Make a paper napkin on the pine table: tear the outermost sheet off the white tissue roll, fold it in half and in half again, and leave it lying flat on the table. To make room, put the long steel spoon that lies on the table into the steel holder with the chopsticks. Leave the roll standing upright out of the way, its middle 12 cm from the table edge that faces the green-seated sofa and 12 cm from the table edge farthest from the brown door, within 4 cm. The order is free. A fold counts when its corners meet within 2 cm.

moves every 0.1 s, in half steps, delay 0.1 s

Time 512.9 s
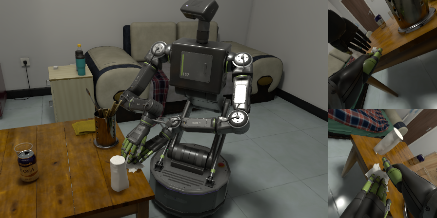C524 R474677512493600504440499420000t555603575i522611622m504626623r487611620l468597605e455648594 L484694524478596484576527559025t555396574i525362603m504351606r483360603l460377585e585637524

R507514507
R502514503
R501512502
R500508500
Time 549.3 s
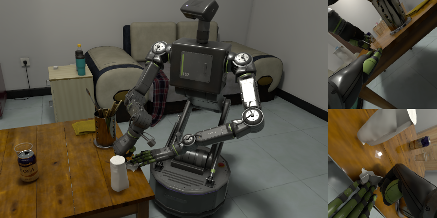C524 R460682507502592540418524448000t521544580i517547624m506544574r490540566l478539560e465639576 L490698514462592492590539519028t555396574i527357597m504348604r482355598l460377585e598631519

L501504502m500500498
Lm500499497
Ri500502501 Lm500499496
Lm500499496
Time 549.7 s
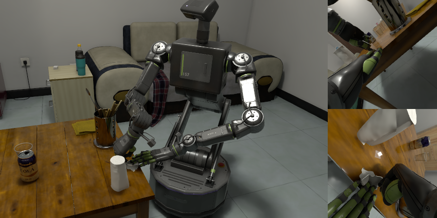C524 R460682507502592540418524448000t521544580i517547624m506544574r490540566l478539560e465639576 L490698514461592491590540519029t555396574i527357597m504347603r482355598l460377585e599632520

Ri500503501 Lm500497493
Lm500498495
Ri499504501 Lm500501502
Lm500502505
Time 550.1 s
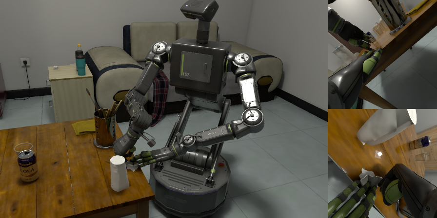C524 R460682507502592540418524448000t521544580i518546624m506544574r490540566l478539560e465639576 L490699514462592492590539519030t555396574i527357597m504345597r482355597l460377585e598632519

L500496500
L501492497m500501503
Ri499505502 L502492492m500500501
L502494487
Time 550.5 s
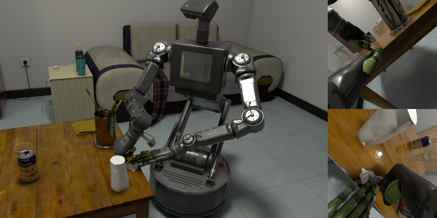C524 R460682507502592540418524448000t521544580i518546624m506544574r490540566l478539560e465639576 L490698513462592492590539519029t555396574i527357597m504346602r482355597l460377585e598631519

Ri499506502 L502496485
Ri499505501 L502498485m500500499
Ri499504501 L502498485502498499500
Ri499505502 L502498485m500500499
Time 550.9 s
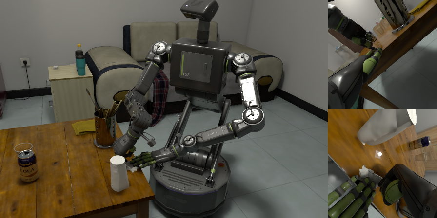C524 R460682507502592540418524448000t521544580i517547624m506544574r490540566l478539560e465639576 L490698510462592492590539519029t555396574i527357597m504347602r482355597l460377585e598629518

R502502503i498508503 L502498485
Ri499506502 L502500485m500500501
Ri499504501 L500500486
Ri499504501 L501502490
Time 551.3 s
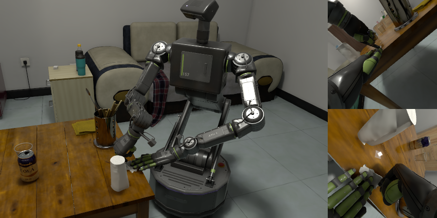C524 R461681507502592540418524448000t521544580i517548625m506544574r490540566l478539560e465639576 L491698506462592492590539520030t555396574i527357597m504346601r482355597l460377585e598628517

Ri500502501 L500502493
Ri499503501 L501502497m500500499
L500500500
Ri500502501
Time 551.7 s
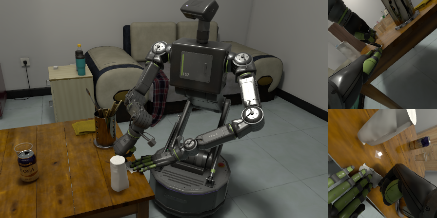C524 R461682507502592540418524448000t521544580i517548624m506544574r490540566l478539560e465639576 L491699505462592492590539520029t555396574i527357597m504346601r482355597l460377585e597628517

Lm500501501
hold
Ri499504501
L501504502
L501508502
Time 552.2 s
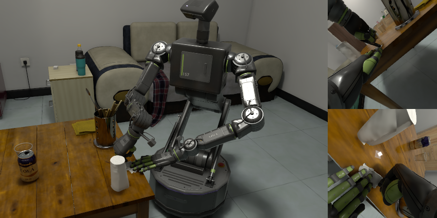C524 R461682507502592540418524448000t521544580i517547624m506544574r490540566l478539560e465639576 L491699505462592492590539520029t555396574i527357597m504346601r482355597l460377585e597628517

Ri499505501 L500508500
L500508500
Ri499506501 L501508502i500501501m500502503
R501504502 L501508502r500502502
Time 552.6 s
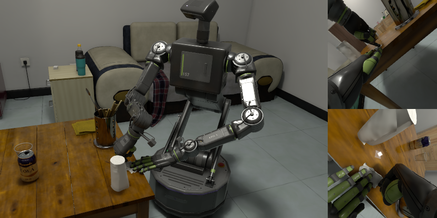C524 R461682507502592540418524448000t521544580i517547624m506544574r490540566l478539560e465639576 L490699505461592492590540520031t555396574i527356596m504345600r482354596l460377585e598630518

Ri499507502 L501508502501500497500i500502502m501503504
L501508502i500502503m501504505r500503503
Lm501505505
L501510502i500503503m500505506r500504504
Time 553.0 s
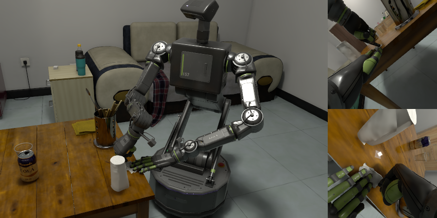C524 R461682507502592540418524448000t521544580i517547624m506544574r490540566l478539560e465639576 L490700505460591491589541520031t555396574i527355595m504344599r482354595l460377585e598631519

Li500502503
R499502503 Li500503503m500506507
Li500503504r501504505
R498504501 Li500502502
